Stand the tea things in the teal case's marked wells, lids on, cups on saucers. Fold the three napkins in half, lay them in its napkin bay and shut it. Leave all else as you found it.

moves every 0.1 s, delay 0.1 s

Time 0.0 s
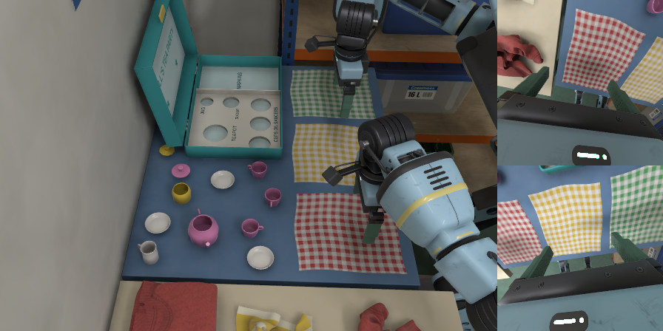C550 R555702473500600500500500600110e583661544 L555704388500600499499501600110e590665321

hold
B500502500
B500506500
B501511500
B502517500
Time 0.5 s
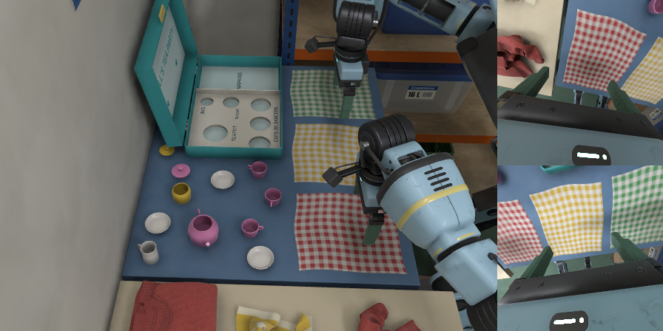C550 R555702472500600500500500600110e583661543 L555704386500600499499501600110e590665320

B502522500
B502526499
B502530499
B503533499
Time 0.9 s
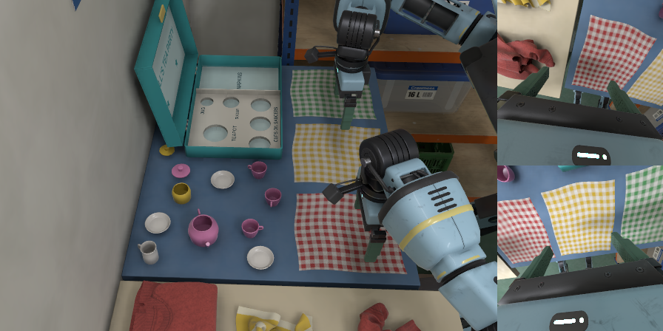C550 R554702462500600500500500600110e582661534 L554704377500600499499501600110e590665312

B503535500
B503536500
B503536500
B502535499
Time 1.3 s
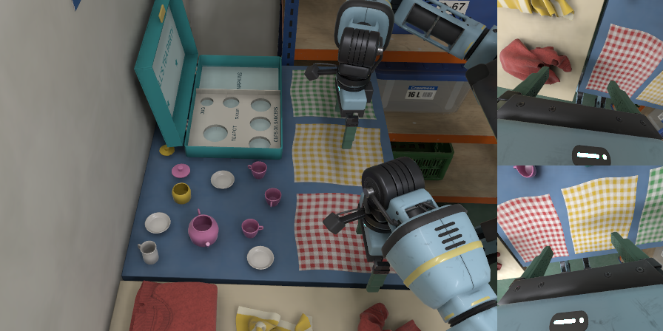C550 R553702446500600500500500600110e581661519 L553704361500600499499501600110e588665297

B502533499
B502530500
B502527500
B502523500
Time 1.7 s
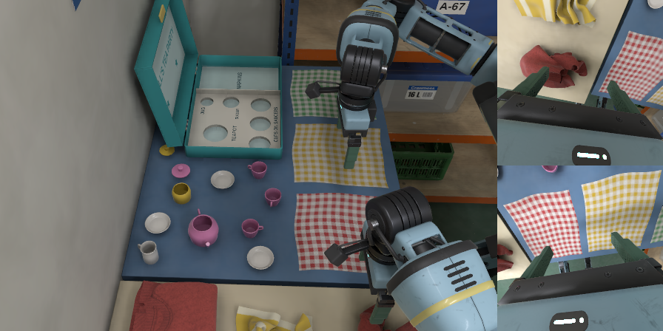C550 R552702432500600500501500600110e580661504 L552704347500600499499501600110e587665282

B502518499
B501512500
B501506500
B500502498
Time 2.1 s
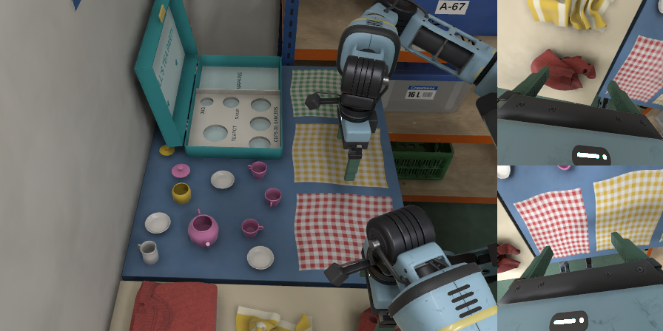C550 R551702425500600500501500600110e580661496 L551704340500600499499501600110e586665274

B501500493
B502500485
B503500475
B504500466
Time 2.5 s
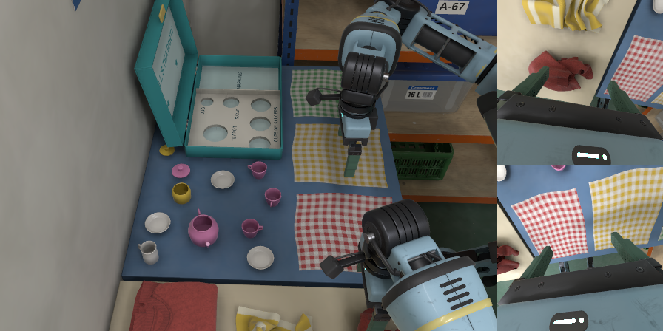C550 R552702429500600500504500600110e581661498 L549704344500600499503501600110e583665276

B505500458
B506500451
B507500444
B507500438
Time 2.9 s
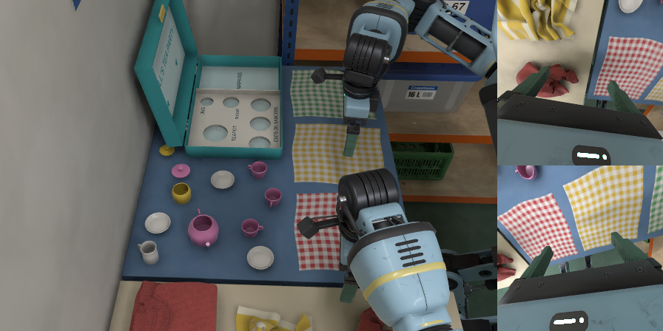C550 R556702445500600500517500599110e593661508 L542704361500600499516501599110e568665287

B508500432
B508499428
B509499424
B509499421
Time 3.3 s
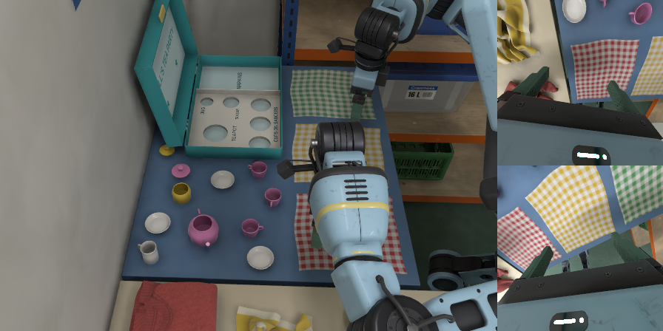C550 R566702468500600500537500593110e615661522 L535704389500600499536501593110e546665310

B510499419
B510499418
B509500418
B509500419
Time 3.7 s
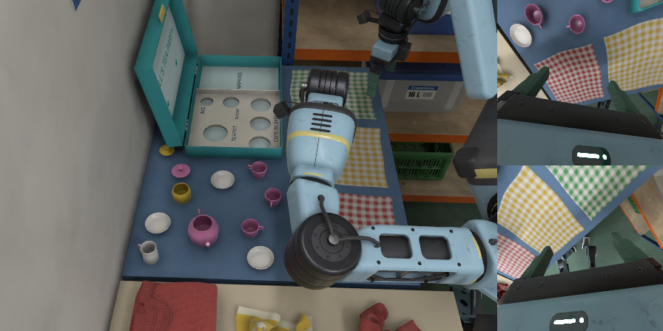C550 R585702492500600500559500581110e645661532 L535704423500600499558501581110e526665344

B509499422
B509499425
B509499429
B508500433
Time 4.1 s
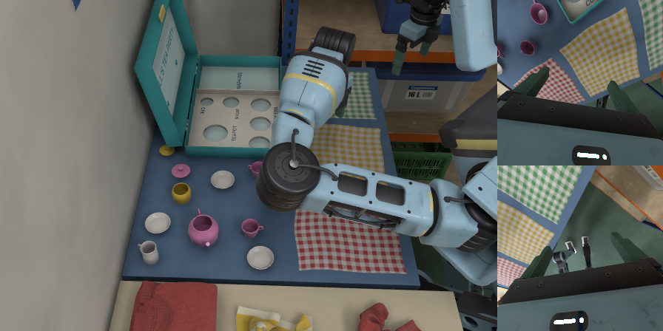C550 R607702510500600500576500565110e675661534 L542704454499600499575501566110e515665380

B507500439
B506500445
B506500453
B505500460
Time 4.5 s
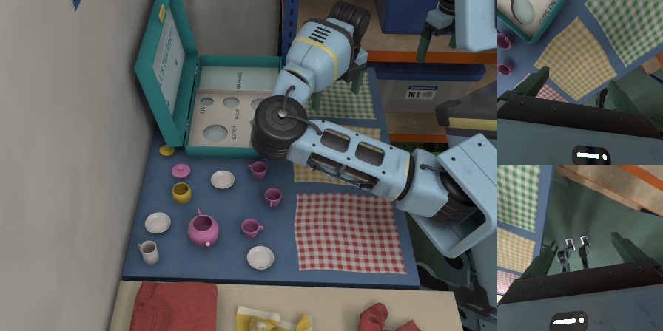C550 R626702519500600500587500550110e699661531 L553704476499600500586501551110e513665410

B504499468
B502500477
B501500486
hold
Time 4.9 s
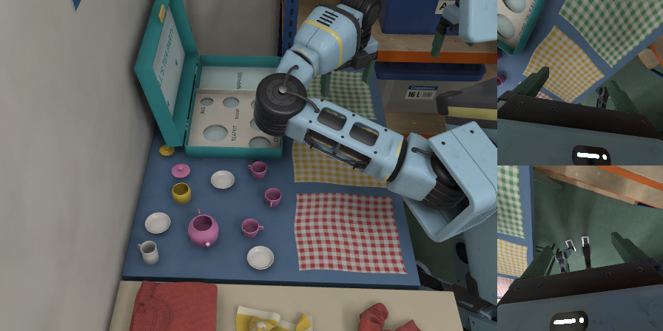C550 R636702523500600500591500542110e711661528 L559704486499600500590501543110e514665425

hold
hold
hold
L493500492
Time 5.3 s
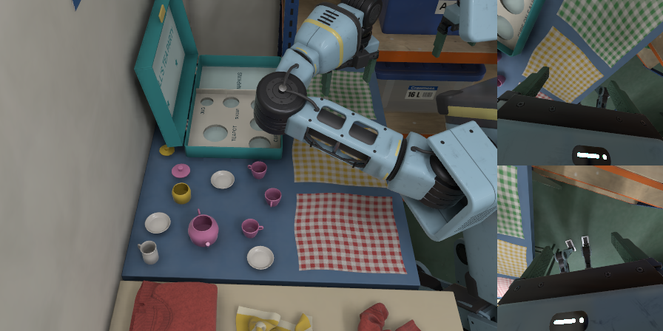C550 R637702523500600500591500542110e712661527 L560704487499600500590501543110e514665427

L484500483501500500500
L476500474
L471501469501500501496
L469502467501499501500
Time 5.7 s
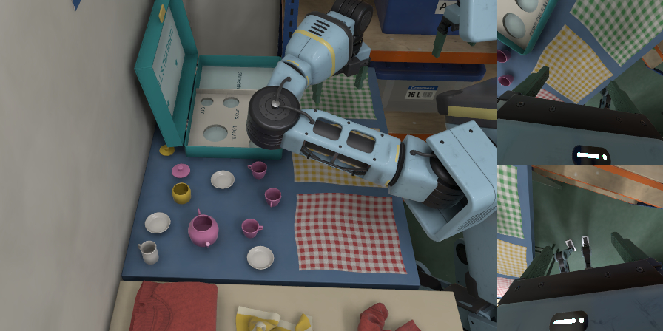C550 R637702523500600500591500542110e712661527 L552704478499600501590500543110e511667418

L469502467502499501500
L469502467
L469503467501500500497
L470503468501500500500
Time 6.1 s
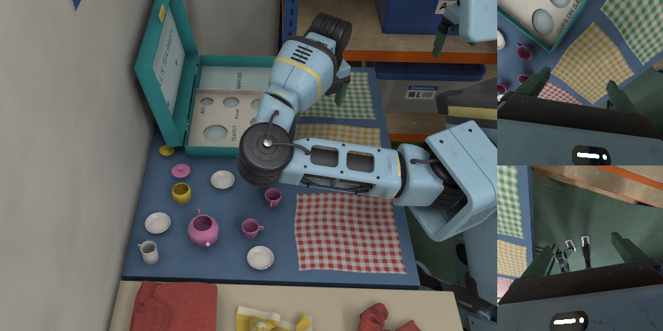C550 R637702523500600500591500542110e712661527 L538705464498600504590501544103e506671398

L470503468502499501500
L469504469
L469505469501500501497
L469505469501500501500
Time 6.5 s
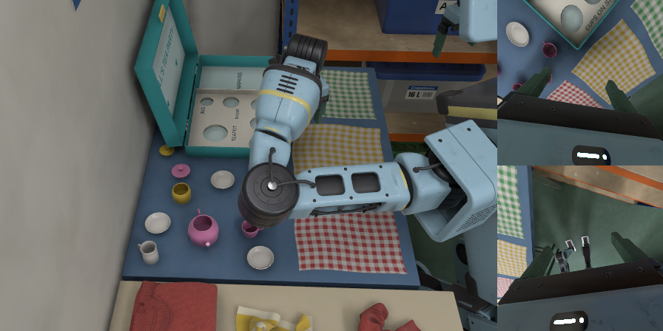C550 R637702523500600500591500542110e712661527 L524707450497600506590500545100e507675378

L470505469502499501500
L470505469502499501500
L470506469501499501497
Re500500501 L470506470501500501500e515509470
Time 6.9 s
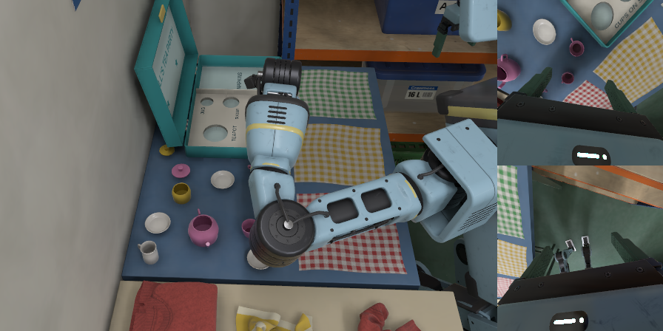C550 R637702523500600500591500542110e712661527 L511709436496600508589500545097e512678360

L470507470502500501500
L470507470502499501500
L469508469501499501497
L470507470501499501500
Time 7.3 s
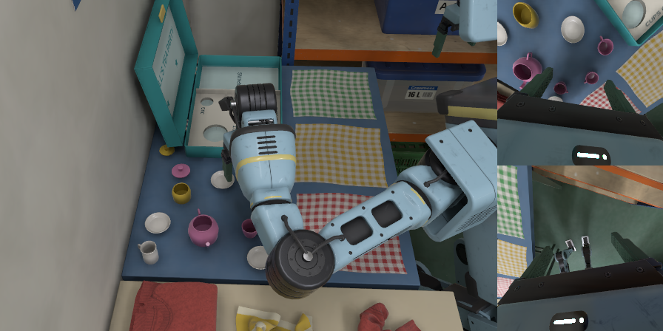C550 R637702523500600500591500542110e712661527 L498712423495599511589500546094e519681347

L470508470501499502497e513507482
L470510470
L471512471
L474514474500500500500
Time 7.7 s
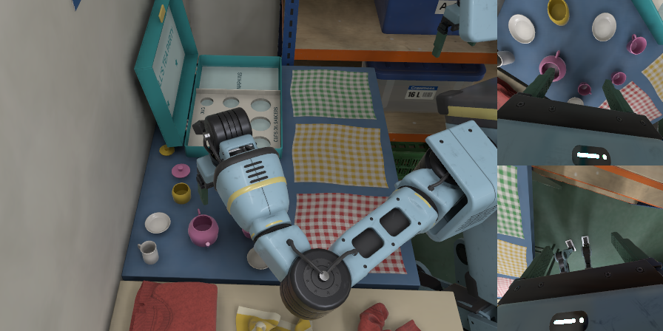C550 R637702523500600500591500542110e712661527 L485716410494599512589500546091e525684340

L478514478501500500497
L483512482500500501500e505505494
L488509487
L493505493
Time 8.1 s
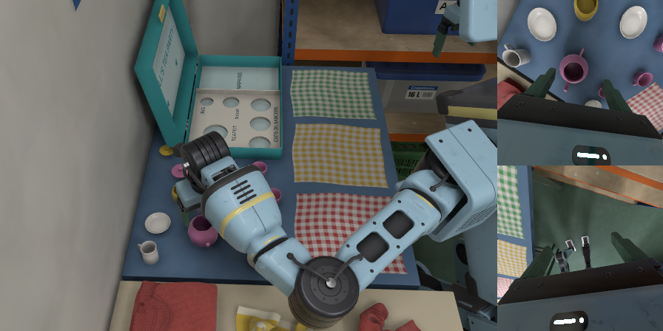C550 R637702523500600500591500542110e712661527 L476721401494599512589500546088e528684336

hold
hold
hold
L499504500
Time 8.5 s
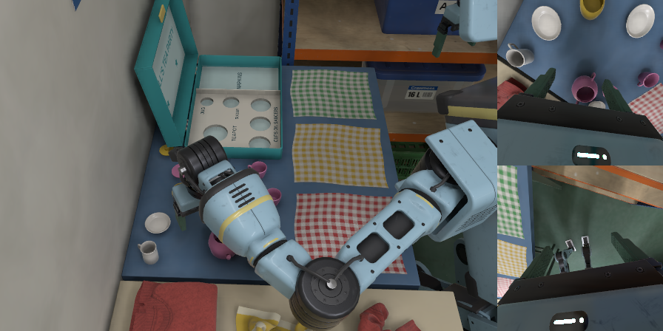C550 R637702523500600500591500542110e712661527 L475722400494599512589500546088e528685336

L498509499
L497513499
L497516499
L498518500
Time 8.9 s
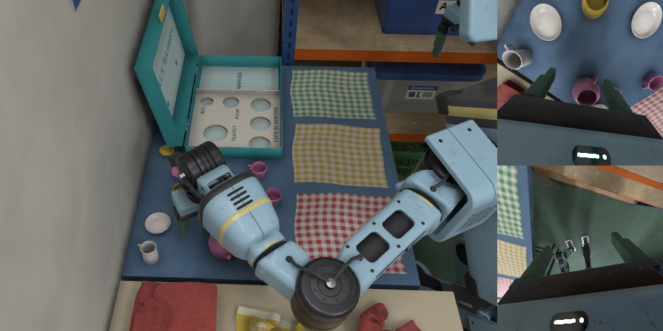C550 R637702523500600500591500542110e712661527 L474726399494599512589500546088e528685336

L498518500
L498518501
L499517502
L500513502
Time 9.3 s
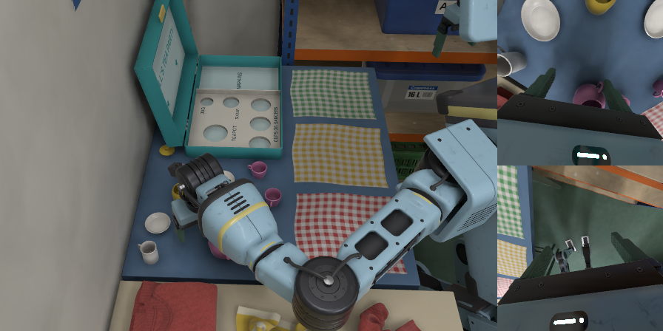C550 R637702523500600500591500542110e712661527 L473734400494599512589500546088e529684336

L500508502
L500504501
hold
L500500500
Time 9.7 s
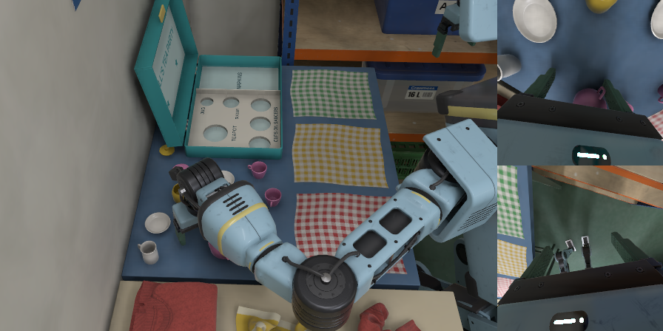C550 R637702523500600500591500542110e712661527 L473738400493599512589500546088e528684336

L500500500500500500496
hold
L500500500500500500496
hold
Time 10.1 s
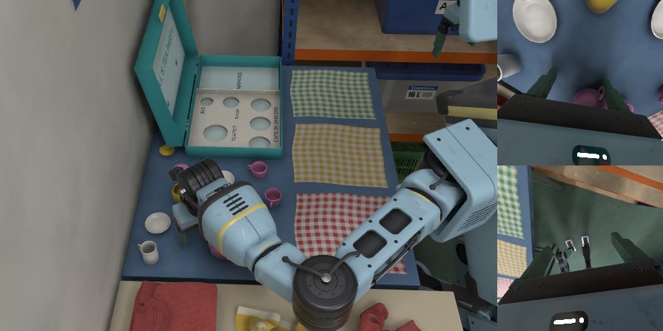C550 R637702523500600500591500542110e712661527 L473738400493599512589500546080e528684336

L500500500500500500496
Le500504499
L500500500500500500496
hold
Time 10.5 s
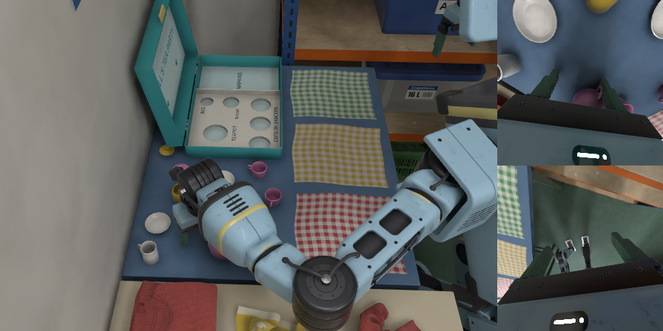C550 R637702523500600500591500542110e712661527 L473738400493599512589500546072e528685336

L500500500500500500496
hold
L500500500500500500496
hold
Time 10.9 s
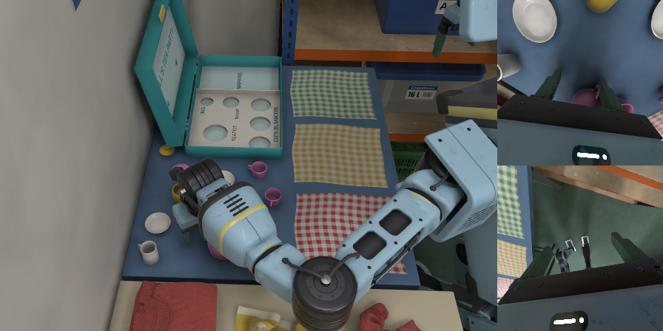C550 R637702523500600500591500542110e712661527 L473738400493599512589500546064e528685336

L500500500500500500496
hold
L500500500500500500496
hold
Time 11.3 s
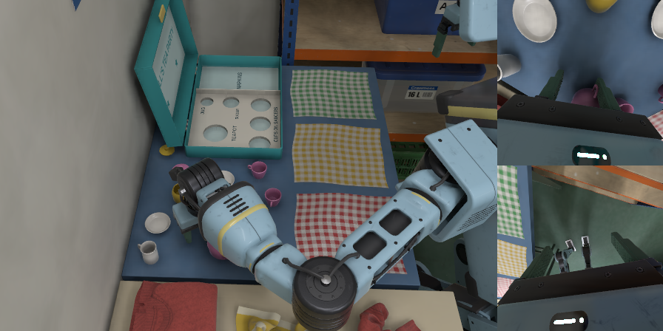C550 R637702523500600500591500542110e712661527 L473738400493599512589500546056e528685336

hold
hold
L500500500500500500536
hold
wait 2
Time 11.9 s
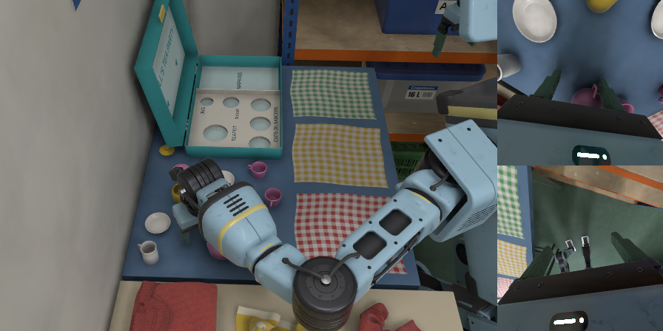C550 R637702523500600500591500542110e712661527 L473738400493599512589500546077e528685336

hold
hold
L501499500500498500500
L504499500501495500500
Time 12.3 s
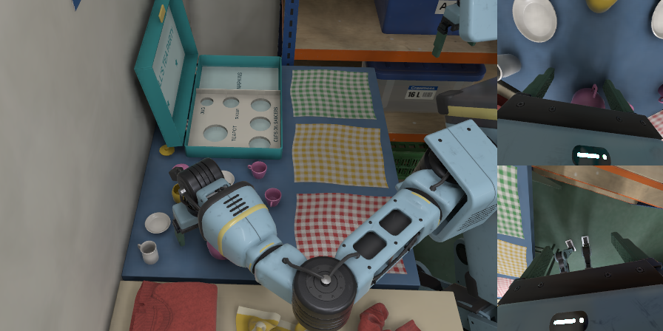C550 R637702523500600500591500542110e712661527 L473738400493599512589500546092e528685336

L507499499501492500500
L509498497500489500500
L510498496500487499500
L510499496500487499500
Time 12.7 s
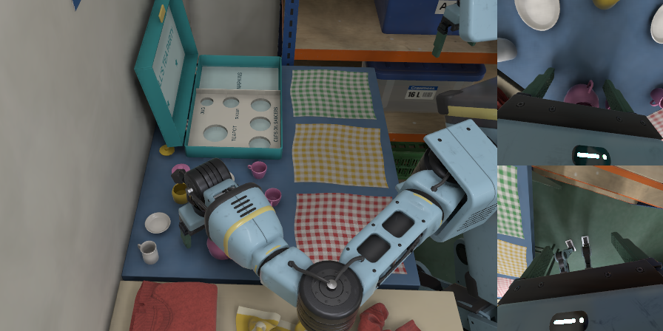C550 R637702523500600500591500542110e712661527 L477737399492599512581500558092e530685334

L510499496500487500500
L509500495500487500500e506503495
L508500494500487499496e506504495
L508501492500487499500e508503493
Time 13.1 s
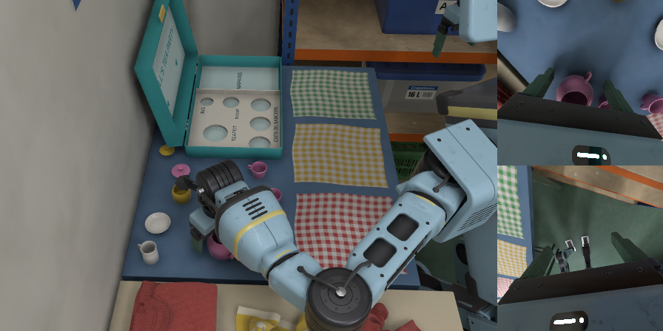C550 R637702523500600500591500542110e712661527 L481737397490599510568500573092e533685331

L507501492500487500495
L506501493500489500500
L505501493500491500500
L504501495500493499500
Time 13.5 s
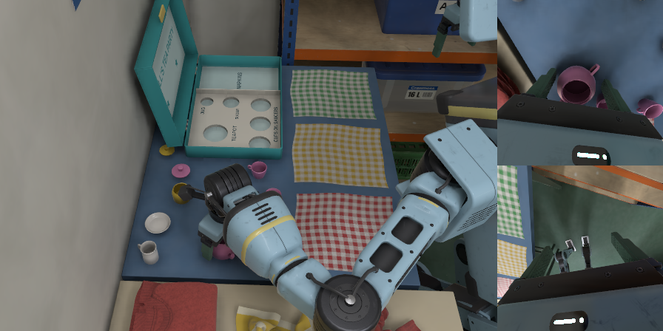C550 R637702523500600500591500542110e712661527 L483737394488599508554500584085e536686329

L502500496500495499500
hold
hold
L500500500500501500496
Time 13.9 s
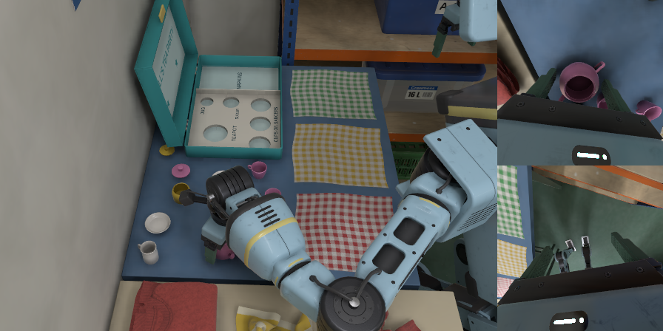C550 R637702523500600500591500542110e712661527 L484737393488599507548499587085e538686328

hold
L500500500500500500496
L500500500500500500496
hold
